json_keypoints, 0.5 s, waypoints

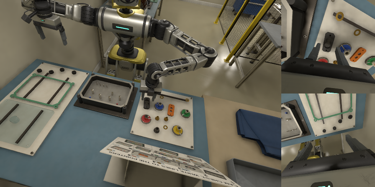R 281 -319 257, 0 -5 -100, -5 -100 5, 110. L 379 220 56, 0 0 -100, -12 99 0, 50. Base. Camera 873 196 692, -63 -3 -77, -17 98 11
{"right": {"points": [281.7, -313.6, 377.2, 284.5, -254.4, 254.3, 278.3, -384.1, 260.4]}, "left": {"points": [378.9, 220.0, 176.0, 374.7, 254.5, 56.0, 383.3, 185.4, 56.0]}, "base": [0.0, 0.0, 0.000]}

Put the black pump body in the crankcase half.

{"right": {"points": [281.8, -313.5, 377.2, 284.6, -254.3, 254.3, 278.4, -384.0, 260.4]}, "left": {"points": [378.5, 219.6, 133.9, 375.0, 254.1, 13.9, 383.0, 184.9, 14.0]}}
